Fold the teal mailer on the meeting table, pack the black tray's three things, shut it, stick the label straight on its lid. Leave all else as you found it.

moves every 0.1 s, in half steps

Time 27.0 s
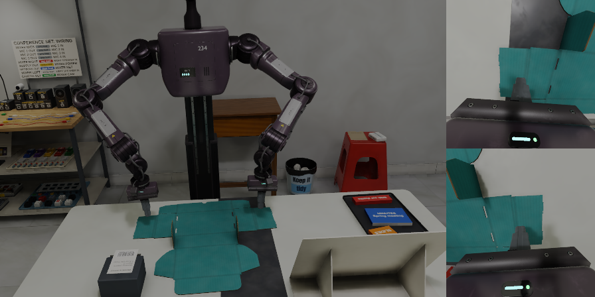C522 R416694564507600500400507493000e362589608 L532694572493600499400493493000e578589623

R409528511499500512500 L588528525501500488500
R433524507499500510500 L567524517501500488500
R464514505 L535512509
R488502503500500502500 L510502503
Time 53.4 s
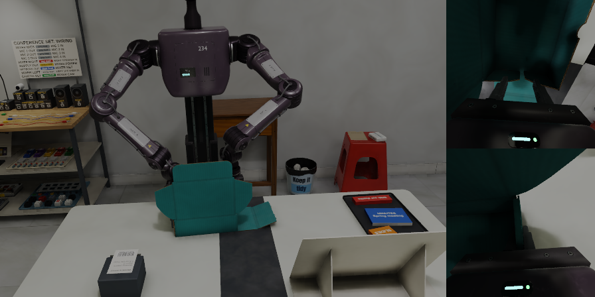C522 R445705558505589455401500489010e382591593 L501690572499600500484500599054e560587603

R486498497
hold
hold
R494500498498500500490 L525494520
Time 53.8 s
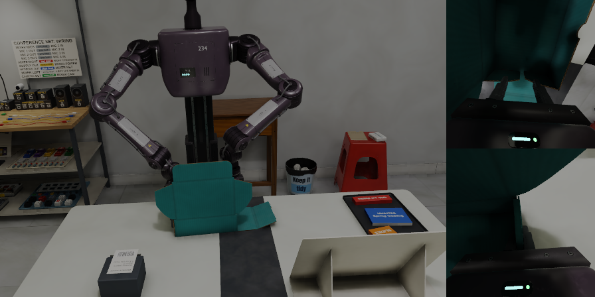C522 R445705558505589454401500489010e382591593 L502690572500600500484500599055e560587603

R500500498 L546472531502494500460
R504500500 L562466525501472510460
L579474516505450518460
L589490511506438523460
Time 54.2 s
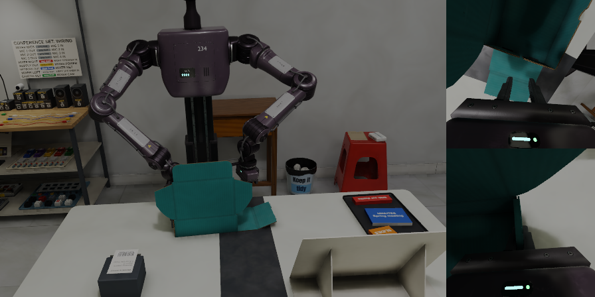C522 R446705558505588454401500490009e382591593 L517684577490600502459494591027e575583614

L590504503506434525466
L590508499506434527500
L588510496506434525500e543476563
L587518494506434525500
